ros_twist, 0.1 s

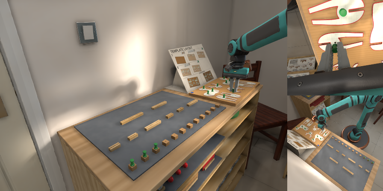R 581 -254 54, 0 0 -100, 94 35 0, 11. Base. Camera 47 574 377, 83 -43 -35, -48 -88 -6

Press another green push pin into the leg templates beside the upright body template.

twist: {linear: {x: 0.001, y: 0.001, z: -0.008}, angular: {x: 0.00, y: 0.00, z: 0.00}}
gripper: {position: 0.000}
cmd_vel: {linear: {x: 0.000, y: 0.000}, angular: {z: 0.00}}
